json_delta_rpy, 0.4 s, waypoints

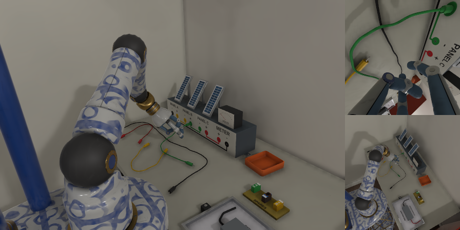R 494 353 66, 51 -34 -79, 64 -45 62, 31, tips 0 29 102, 18 10 147, -18 10 147. Base. Camera -7 -477 579, 46 80 -40, 85 -52 -7

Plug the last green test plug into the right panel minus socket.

{"arm": {"position": {"x": -37.9, "y": -95.3, "z": -0.9}, "rotation": {"roll": -1.6, "pitch": -0.1, "yaw": -32.6}, "thumb": {"thumb_x": 0.0, "thumb_y": 0.0, "thumb_z": -0.3}, "index": {"index_x": -0.3, "index_y": 0.0, "index_z": 0.5}, "middle": {"middle_x": 0.4, "middle_y": 0.7, "middle_z": -0.2}}}
